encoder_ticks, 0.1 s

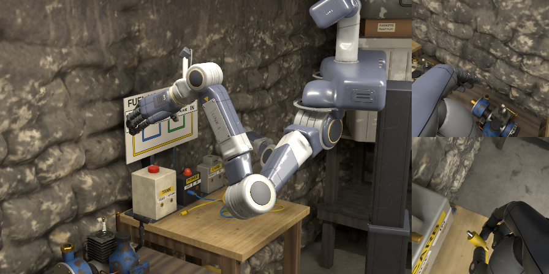R joints 10 38 49 61 -34 -67 71, 497 -527 50, 42 21 -88, -34 -86 -37, 2, tips 18 36 106, 18 61 108, 6 45 64, -10 42 57, -21 41 52. L joints 62 72 -33 104 71 -94 65, 504 289 516, 30 -64 -70, -89 -46 4, 96, tips 15 12 123, 21 -106 124, 4 -106 125, -13 -107 122, -28 -104 102. Torso joints 739. Base. Camera -56 1700 907, 27 -92 -28, -96 -28 0
2165,2475,2605,2742,1660,1286,2851,2,18,36,106,18,61,108,6,45,64,-10,42,57,-21,41,52,2756,2865,1675,3232,2861,976,2789,96,15,12,123,21,-106,124,4,-106,125,-13,-107,122,-28,-104,102,739,0,0,2048

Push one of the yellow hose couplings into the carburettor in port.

2196,2494,2586,2712,1669,1279,2764,0,18,38,105,18,59,107,6,45,64,-10,43,57,-21,42,52,2756,2865,1675,3232,2861,976,2789,96,15,12,123,21,-106,124,4,-106,125,-13,-107,122,-28,-104,102,739,0,0,2048
